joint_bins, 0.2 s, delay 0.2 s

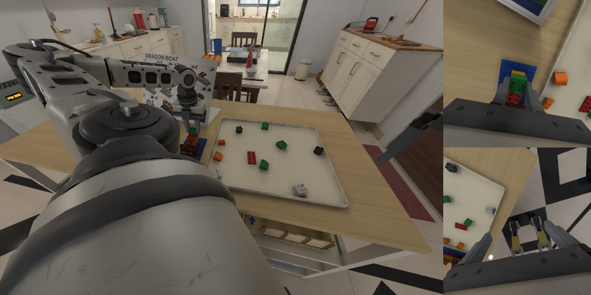R joints 111 9 -88 86 -69 96 -102, 402 27 263, 0 0 -100, 0 -100 0, 110. L joints 77 118 -91 110 91 -76 44, 205 555 74, 0 0 -100, 79 -62 0, 31. Torso joints 371. Base. Head 62 44. Camera 79 72 448, 34 63 -70, 88 -47 0

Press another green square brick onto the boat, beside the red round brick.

128 128 128 128 128 128 128 255 128 128 127 128 128 129 128 3 128 128 128 128 128 128
